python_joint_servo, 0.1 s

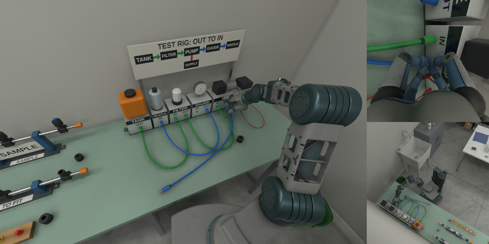R joints 64 -52 22 105 -19 16 27, 668 -147 60, 61 20 -77, 74 -50 45, 8, tips 0 -14 155, 12 0 154, 0 13 154, -12 0 153. Torso joints 503. Base. Head -4 47. Camera 19 158 635, 68 -5 -73, -7 -100 0
arm.servo_j([1.109, -0.908, 0.388, 1.839, -0.336, 0.272, 0.466])
arm.gripper.move(0.008)
arm.move_thumb(0.000, -0.014, 0.155)
arm.move_index(0.012, 0.000, 0.154)
arm.move_middle(0.000, 0.013, 0.154)
arm.move_ring(-0.012, 0.000, 0.153)
torso.move(0.503)
base.move(0.000, 0.000, 0.000)
head.move(-0.066, 0.822)

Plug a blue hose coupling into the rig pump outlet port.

arm.gripper.move(0.000)
arm.move_thumb(0.000, -0.008, 0.152)
arm.move_index(0.004, 0.000, 0.150)
arm.move_middle(0.000, 0.004, 0.150)
arm.move_ring(-0.004, 0.000, 0.149)
